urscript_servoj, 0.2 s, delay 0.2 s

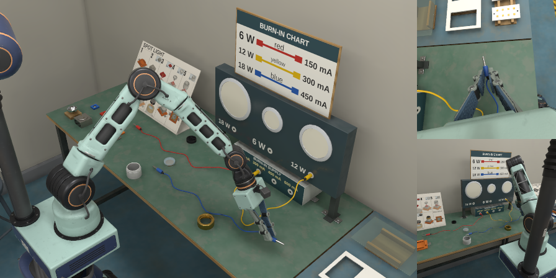R joints 1 43 -38 105 10 19 43, 486 -369 81, 12 -46 -88, -97 -22 -1, 12. Torso joints 338. Base. Camera -380 -1050 1229, 54 61 -58, 74 -67 -1
servoj([0.0124, 0.7555, -0.6590, 1.8313, 0.1742, 0.3354, 0.7420])
rq_move(232)
set_torso([0.338])
set_base([0.000, 0.000, 0.0000])

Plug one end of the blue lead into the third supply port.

servoj([0.1840, 0.6220, -0.4765, 1.8164, 0.0958, 0.3182, 0.4528])
rq_move(255)
set_base([0.000, 0.000, 0.0001])
